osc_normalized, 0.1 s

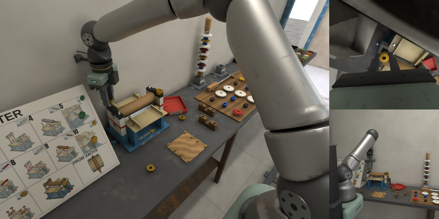R 629 45 182, 1 0 -100, 54 -84 1, 25. Base. Camera 111 284 569, 55 -56 -62, -70 -72 2

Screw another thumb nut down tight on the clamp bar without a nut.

[0.000, 0.000, -0.019, 0.000, 0.006, 0.000, 1.00, 0.000, 0.000, 0.000]
